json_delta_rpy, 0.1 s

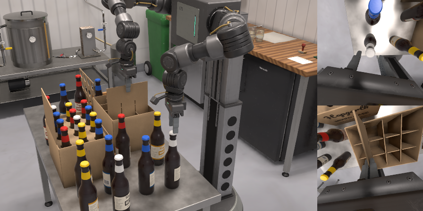R 455 18 309, 0 0 -100, 4 -100 0, 2. L 406 408 291, 0 0 -100, -21 -98 0, 50. Base. Camera 980 1502 988, -38 -81 -44, -91 42 0

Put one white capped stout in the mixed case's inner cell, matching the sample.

{"right": {"position": {"x": -0.1, "y": -0.1, "z": -15.6}, "grip": 0.00}, "left": {"position": {"x": 0.0, "y": 0.0, "z": -14.4}}}
